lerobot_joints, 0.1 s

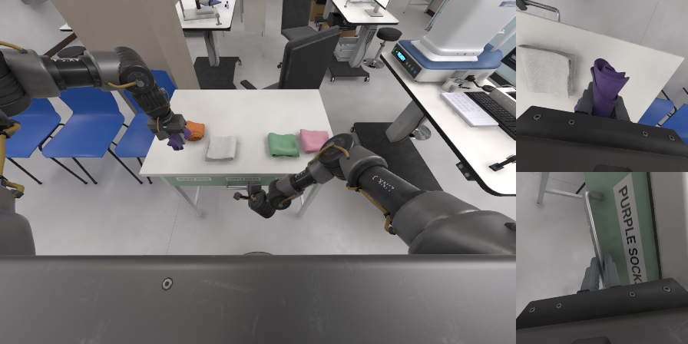R joints 65 -1 -136 87 0 -61 50, 493 43 699, 68 31 -66, 70 0 72, 11. L joints 101 35 -117 89 -66 5 -36, 587 311 926, 9 0 -100, -1 100 0, 24. Torso joints 753. Base. Camera 120 0 1435, 53 0 -85, 0 -100 0
{"right_j1.pos": 65.1, "right_j2.pos": -0.8, "right_j3.pos": -136.5, "right_j4.pos": 86.8, "right_j5.pos": -0.2, "right_j6.pos": -61.1, "right_j7.pos": 49.8, "right_grip.pos": 10, "left_j1.pos": 100.7, "left_j2.pos": 35.5, "left_j3.pos": -116.7, "left_j4.pos": 89.4, "left_j5.pos": -66.4, "left_j6.pos": 4.8, "left_j7.pos": -35.6, "left_grip.pos": 22, "t1.pos": 753.4, "forward.pos": 0.0, "left.pos": 0.0, "turn_left.pos": 0.0}

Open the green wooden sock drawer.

{"right_j1.pos": 64.9, "right_j2.pos": -0.9, "right_j3.pos": -137.2, "right_j4.pos": 88.8, "right_j5.pos": 1.1, "right_j6.pos": -63.6, "right_j7.pos": 49.7, "right_grip.pos": 0, "left_j1.pos": 100.8, "left_j2.pos": 35.7, "left_j3.pos": -116.6, "left_j4.pos": 90.0, "left_j5.pos": -66.5, "left_j6.pos": 4.6, "left_j7.pos": -35.3, "left_grip.pos": 18, "t1.pos": 753.7, "forward.pos": 0.0, "left.pos": 0.0, "turn_left.pos": 0.0}
